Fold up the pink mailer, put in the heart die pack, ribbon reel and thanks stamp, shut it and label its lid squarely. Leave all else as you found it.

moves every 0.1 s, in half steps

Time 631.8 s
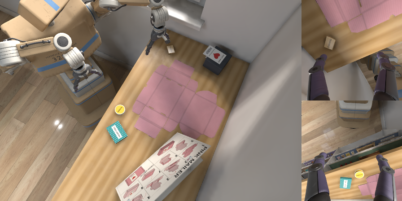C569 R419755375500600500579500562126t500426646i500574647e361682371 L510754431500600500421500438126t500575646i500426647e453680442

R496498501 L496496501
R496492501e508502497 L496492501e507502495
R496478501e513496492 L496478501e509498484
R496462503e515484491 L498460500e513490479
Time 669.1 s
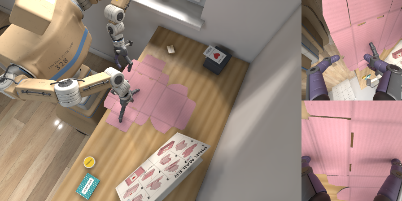C569 R471788354510599496545499589126t500398626i500602628e416701337 L462771403512585449574458447057t500537637i500463638e476690483

Rt500501500 L469520495t500493492i500505493
L471520495i500504495
L479512498t500497501i500502500
L489502498t500499507i500510497
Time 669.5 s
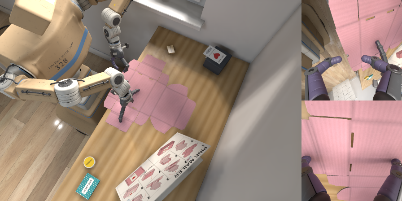C569 R471788354510599496545499589126t500399626i500603628e416701337 L458774402512585449574458447045t500531632i500469632e477691477

Lt500504503i500501499
Lt500500495i500501498
Lt500499495i500497500
Ri500497502 Lt500498497i500498500
L500498498
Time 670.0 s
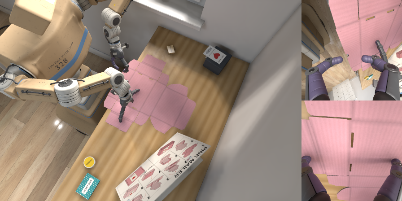C569 R471788354510599496545499589126t500399626i500602628e416701337 L457774402512585449574458447043t500531631i500471630e477691477

L501496496
hold
hold
L496498501
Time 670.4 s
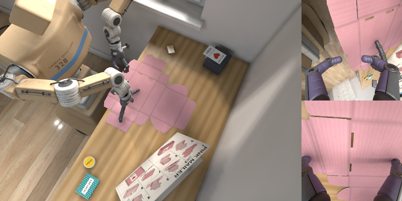C569 R471788354510599496545499589126t500399626i500602628e416701337 L458774401512585449574458447044t500531630i500470630e477691477

hold
R492506501 L498512498
R492510501 L501542494e512534486
L503564493
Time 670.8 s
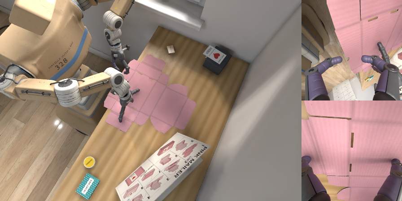C569 R471788354510599496545499589126t500399626i500602628e416701337 L458780401512585449574458447044t500531630i500470630e478694476

R492510501 L503566495
L511544492
L529522483
L537494477
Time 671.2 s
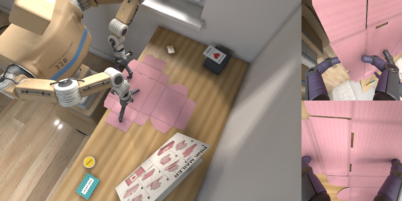C569 R471788354510599496545499589126t500399626i500602628e416701337 L463788398512585449574458447044t500531630i500470630e480703475

L522468486
L511450492
R492510501 L511442492
L516446489
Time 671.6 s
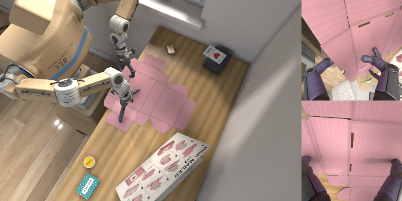C569 R471788354510599496545499589126t500399626i500603628e416701337 L466779397512585449574458447049t500531630i500465633e479699477

L525450483i500506498
L533458480i500508497e492476503
L539468477i500510497e494482499
L542478474i500511496
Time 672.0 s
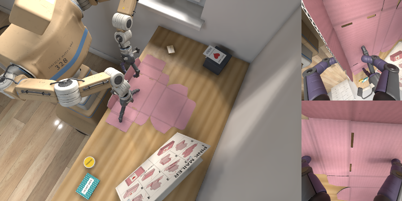C569 R471788354510599496545499589126t500399626i500603628e416701337 L474773393512585449574458447050t500530630i500464633e478694478

L544490474
L546500472i500512495
Rt500499500 L546512474i500512495
L537516479i500512496
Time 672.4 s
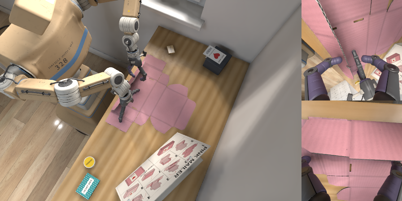C569 R471788354510599496546499589126t500398626i500602628e416701338 L483774388512585449574458447044t500531630i500470629e478696475

L519512491
Rt500501501 Li500507499
Ri500497502 Li500505500
hold
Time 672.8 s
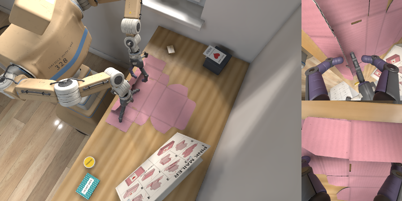C569 R471788354510599496546499589126t500397626i500602629e416701337 L484774387512585449574458447041t500531630i500473628e479697475

L490498504t500497499i500502501
L469492518500502498500t500494498i500505500
Rt500502501 L448490529t500492498i500507499
L441498535502502500500t500490497i500511497
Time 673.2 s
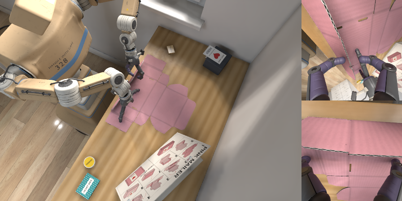C569 R471788354510599496546499589126t500398626i500602629e416701337 L477773391512585449573457447028t500523628i500479627e478696477

L445508532t500495499i500506499
L451520531t500498500i500501501e501504506
L461520523t500500502i500498503e500502502
L476510512t500498501i500500502e502506502
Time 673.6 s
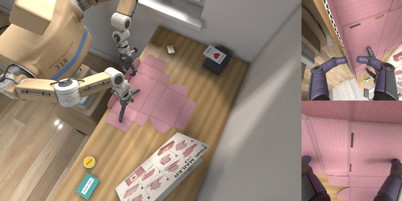C569 R471788354510599496546499589126t500398626i500602628e416701337 L469777397512585449573458446021t500520629i500482628e478695479

L490502504t500497500i500503500e502506502
Lt500499501i500500501e500500500
Lt500497500i500504500
Lt500496501i500503502
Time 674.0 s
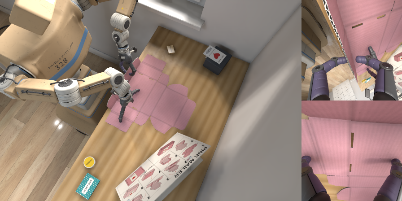C569 R471788354510599496546499589126t500398626i500602628e416701337 L468777397512585449573458446015t500516629i500485629e478695479

hold
Lt500497501i500503501
Lt500497501i500500501
Lt500497500i500499500
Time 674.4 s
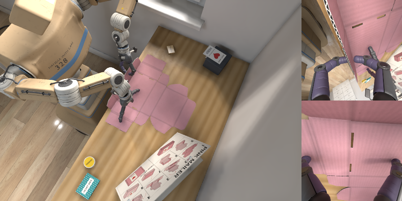C569 R471788354510599496546499589126t500398626i500602628e416701337 L468777397512585449573458446009t500512630i500487631e478695479

Lt500496500
Lt500496500
Lt500496500
Lt500496500
